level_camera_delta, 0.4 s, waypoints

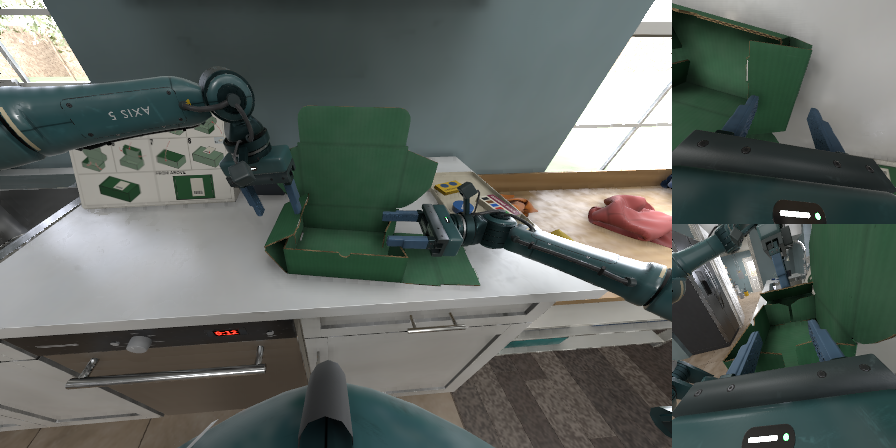R 112 303 351, -100 1 4, 4 -2 100, 65. L -118 267 372, 16 98 9, -98 15 10, 70. Base. Head -2 40. Camera 1297, 0 64 77, 100 0 0

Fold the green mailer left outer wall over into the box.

R502513499499500498501 L538524500510498514501 B500500500 E501500
